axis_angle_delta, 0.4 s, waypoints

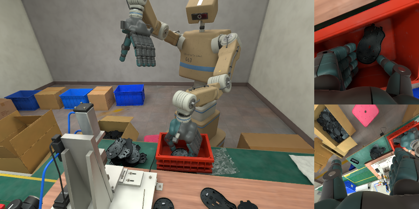R 700 54 428, 21 1 -98, -9 100 -1, 156, tips 0 -96 181, 43 93 184, 14 93 184, -14 93 184, -43 93 184. L 687 364 34, 0 0 -100, 39 -92 0, 61, tips 0 45 180, 43 -42 183, 14 -42 183, -14 -42 183, -43 -42 183. Camera 1108 689 569, -57 -67 -47, -74 67 -5

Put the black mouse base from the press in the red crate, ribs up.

right position: 0.2 0.0 0.0; index: 0.0 0.0 0.0; middle: 0.0 0.0 0.0; ring: 0.0 0.0 0.0; little: 0.0 0.0 0.0
left position: 0.0 0.0 -0.2; rotation: -0.77 -0.62 -0.15 0.6; gripper: 6.3; thumb: 0.0 0.2 0.0; index: 0.0 -0.2 0.0; middle: 0.0 -0.2 0.0; ring: 0.0 -0.2 0.0; little: 0.0 -0.2 0.0
